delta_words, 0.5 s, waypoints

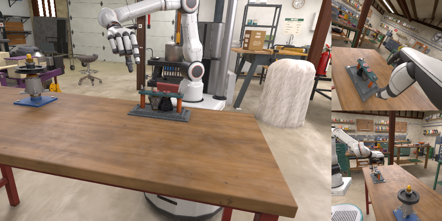R -129 140 912, 29 90 -31, 33 -40 -85, 76, tips 21 0 177, 22 133 178, 9 62 105, -14 57 94, -30 55 85. Base. Camera 334, 2 35 94, 100 -5 0

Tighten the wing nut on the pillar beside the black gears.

done
